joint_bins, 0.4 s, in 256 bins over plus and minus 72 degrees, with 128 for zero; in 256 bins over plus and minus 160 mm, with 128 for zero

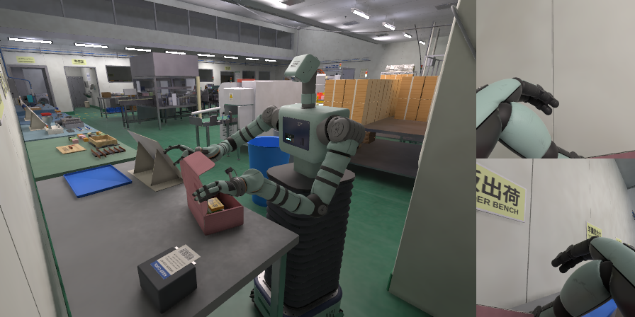R joints 41 43 -42 105 -10 -83 149, 624 -225 215, 91 15 -39, 38 -69 62, 63, tips 13 3 106, 18 78 106, 4 79 105. L joints 26 5 -4 103 -30 -47 97, 629 219 215, 91 -17 -39, -39 -69 -61, 66, tips 13 0 104, 18 -79 105, 3 -78 105. Torso joints 290. Base. Camera 807 837 545, -43 -85 -31, -89 45 -1

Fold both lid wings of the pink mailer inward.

123 126 128 137 128 120 127 202 128 120 127 128 132 127 128 130 128 122 133 118 138 129 117 137 209 128 128 128 128 128 128 128 128 128 128 128 128 128
